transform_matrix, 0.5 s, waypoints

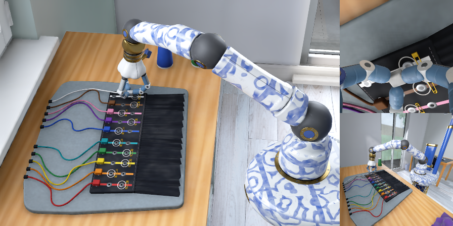R 542 -385 41, 12 -2 -99, -35 93 -6, 18, tips 0 -17 133, 14 8 132, -16 9 133. Camera 545 1085 1245, -7 -75 -66, -99 11 -2
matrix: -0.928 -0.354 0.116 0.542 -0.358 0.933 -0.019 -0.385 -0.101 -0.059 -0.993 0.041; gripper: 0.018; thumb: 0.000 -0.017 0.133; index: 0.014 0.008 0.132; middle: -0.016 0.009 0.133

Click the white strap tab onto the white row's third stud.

matrix: -0.929 -0.354 0.109 0.528 -0.358 0.933 -0.020 -0.382 -0.094 -0.057 -0.994 0.039; gripper: 0.003; thumb: 0.000 -0.005 0.124; index: -0.001 0.000 0.121; middle: 0.002 -0.001 0.119
